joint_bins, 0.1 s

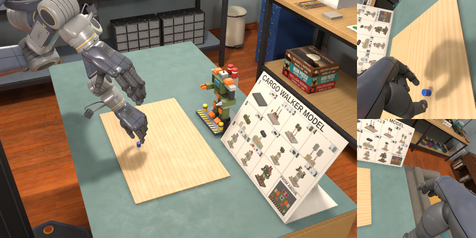R joints -66 83 51 102 -71 -97 -25, 483 -61 411, 0 0 -100, 100 0 0, 96, tips 15 -12 123, 21 106 124, 4 106 125, -13 107 122, -28 104 102. L joints 75 57 -129 110 5 -51 45, 409 208 44, 11 23 -97, -91 42 0, 18, tips 15 -24 125, 15 -70 126, 6 -43 74, -10 -41 66, -22 -39 59. Torso joints 697. Base. Camera 827 -809 914, -20 78 -59, 97 25 -1

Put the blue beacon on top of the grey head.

128 128 128 128 128 128 128 255 128 128 128 128 128 128 128 128 128 128 128 128 128 128 128 128 126 127 124 126 130 128 39 129 125 127 128 129 127 128 128 128 128 128 128 128 128 128 128 128 128 128
